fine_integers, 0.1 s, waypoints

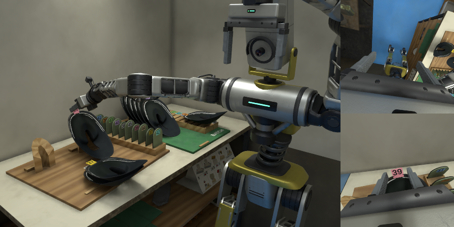R 278 -800 215, 9 -85 -52, -99 -11 0, 52. L 395 84 531, 0 0 -100, 0 -100 0, 110. Base. Camera 1032 366 628, -74 -60 -31, -63 78 1
27753,-80021,21498,17044,-15240,9522,5189,39487,8379,53128,31400,16,7,11000,0,0,0

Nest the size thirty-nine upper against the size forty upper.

27918,-81175,20698,17109,-15196,9468,5189,39570,8402,53130,31399,14,5,11000,64,1,0
